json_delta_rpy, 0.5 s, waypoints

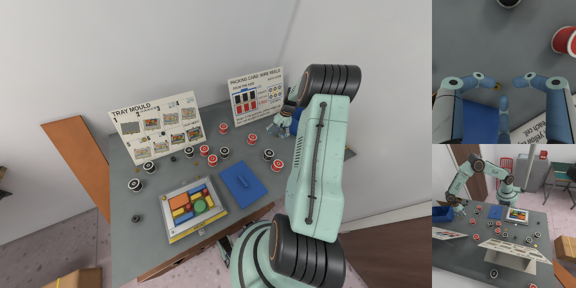R 417 -395 878, -2 1 -100, 98 20 -1, 33, tips 0 -24 132, 21 12 133, -21 12 133. Base. Head -25 52. Camera 40 178 1521, 56 -26 -79, -42 -91 0

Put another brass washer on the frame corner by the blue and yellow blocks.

{"arm": {"position": {"x": 6.0, "y": -42.1, "z": -22.2}, "rotation": {"roll": -0.3, "pitch": -0.4, "yaw": -6.7}, "thumb": {"thumb_x": 0.0, "thumb_y": -0.2, "thumb_z": 0.0}, "index": {"index_x": 0.0, "index_y": 0.1, "index_z": -0.1}, "middle": {"middle_x": -0.5, "middle_y": -0.1, "middle_z": -0.1}}, "base": {"forward": -0.4, "left": 0.0, "turn_left": 0.0}, "head": {"pan": 0.0, "tilt": -0.1}}
